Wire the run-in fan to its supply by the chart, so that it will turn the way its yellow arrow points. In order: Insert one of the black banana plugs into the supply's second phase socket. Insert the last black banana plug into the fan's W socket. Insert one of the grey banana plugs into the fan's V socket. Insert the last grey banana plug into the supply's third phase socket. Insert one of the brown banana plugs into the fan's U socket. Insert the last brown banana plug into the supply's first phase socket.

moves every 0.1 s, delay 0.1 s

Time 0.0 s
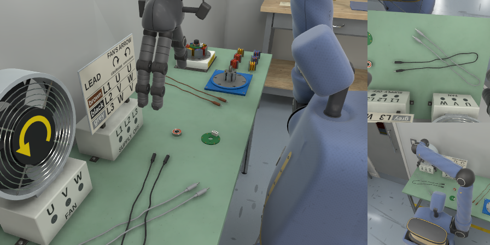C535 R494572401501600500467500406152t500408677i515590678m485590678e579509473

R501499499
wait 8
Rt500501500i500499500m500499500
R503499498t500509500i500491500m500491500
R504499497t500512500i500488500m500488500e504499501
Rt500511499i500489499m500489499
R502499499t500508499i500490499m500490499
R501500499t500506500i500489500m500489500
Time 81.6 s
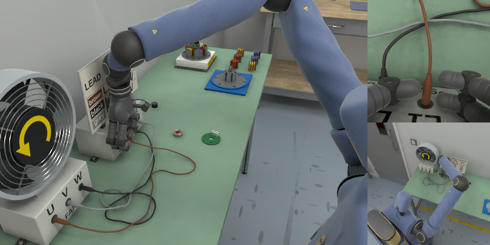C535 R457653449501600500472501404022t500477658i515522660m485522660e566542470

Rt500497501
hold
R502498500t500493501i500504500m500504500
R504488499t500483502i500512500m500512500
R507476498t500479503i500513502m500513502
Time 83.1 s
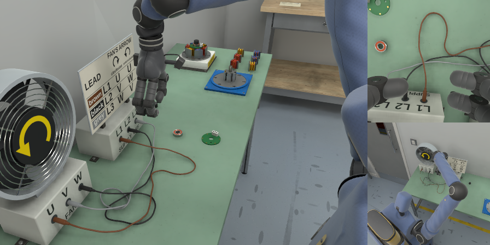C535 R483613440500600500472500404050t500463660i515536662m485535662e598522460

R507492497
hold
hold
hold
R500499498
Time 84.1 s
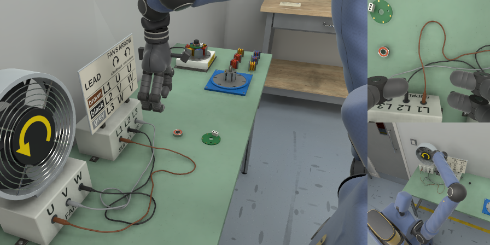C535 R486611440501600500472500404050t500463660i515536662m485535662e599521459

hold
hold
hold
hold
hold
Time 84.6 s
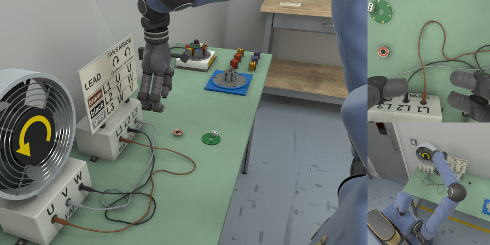C535 R486611440501600500472500404050t500463660i515536662m485535662e599521459

done
